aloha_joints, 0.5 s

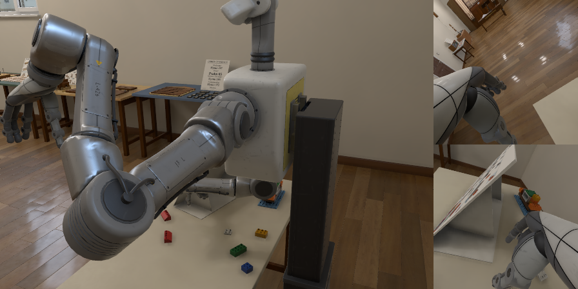R joints 2 4 -18 93 -29 -113 137, 441 -321 120, 20 -10 -97, -52 -85 -2, 44, tips 12 10 134, 16 92 136, 7 47 80, -10 44 72. L joints -3 83 48 140 93 -99 44, 401 450 667, 0 0 -100, -100 0 0, 104, tips 9 10 133, 25 -112 135, 6 -113 135, -11 -113 131. Torso joints 905. Base. Camera -241 974 917, 38 -86 -34, -92 -40 -2
[-0.052, 1.445, 0.842, 2.437, 1.622, -1.727, 0.771, 1.00, 0.009, 0.010, 0.133, 0.025, -0.112, 0.135, 0.006, -0.113, 0.135, -0.011, -0.113, 0.131, 0.032, 0.069, -0.322, 1.629, -0.511, -1.970, 2.388, 0.42, 0.012, 0.010, 0.134, 0.016, 0.092, 0.136, 0.007, 0.047, 0.080, -0.010, 0.044, 0.072, 0.905, 0.000, 0.000, 0.000]

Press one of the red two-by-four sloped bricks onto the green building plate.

[-0.052, 1.445, 0.842, 2.437, 1.621, -1.727, 0.771, 1.00, 0.009, 0.010, 0.133, 0.025, -0.112, 0.135, 0.006, -0.113, 0.135, -0.011, -0.113, 0.131, 0.108, 0.105, -0.448, 1.585, -0.438, -1.944, 2.171, 0.57, 0.010, 0.000, 0.134, 0.016, 0.102, 0.136, 0.007, 0.047, 0.080, -0.010, 0.044, 0.072, 0.905, 0.000, 0.000, 0.000]
